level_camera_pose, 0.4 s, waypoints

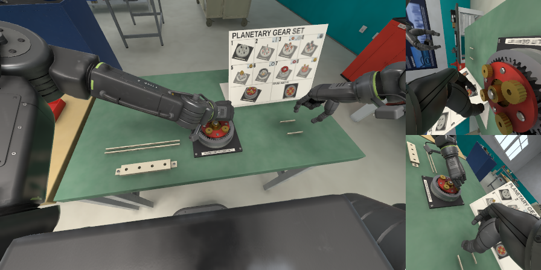R 302 301 266, 0 100 1, -67 -1 74, 25, tips 12 13 105, 12 66 106, 5 36 62, -9 33 55, -18 33 50. L 70 383 341, 4 71 70, -100 0 5, 19, tips 13 -17 104, 12 -61 106, 5 -37 62, -8 -34 55, -18 -33 50. Base. Head -7 57. Camera 482, 0 84 54, 100 0 0
R575575317500600501433499574025t500500500i500500500m500500500r500500500l500500500 L518596335504571570400500505019t500500500i500500500m500500500r500500500l500500500 B500500500 E500500

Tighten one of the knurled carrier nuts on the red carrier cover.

R575575317500600501433499575025m500501500 L507595321471571564409500459019m500500501l500501499
